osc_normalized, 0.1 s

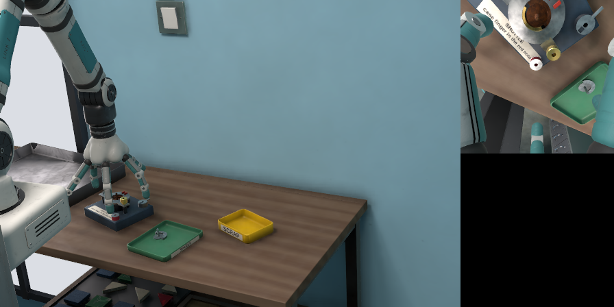R 508 28 100, 0 0 -100, -46 -89 0, 150, tips 0 -80 147, 112 -37 129, 49 68 147, -50 69 147, -112 -37 130. Camera -876 -909 852, 84 38 -38, 38 -92 -8

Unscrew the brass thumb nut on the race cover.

[0.010, -0.003, 0.003, 0.000, 0.001, -0.055, -0.70, 0.000, 0.010, -0.007, 0.000, 0.000, 0.000, -0.011, -0.017, -0.006, 0.011, -0.016, -0.006, 0.000, 0.000, 0.000]
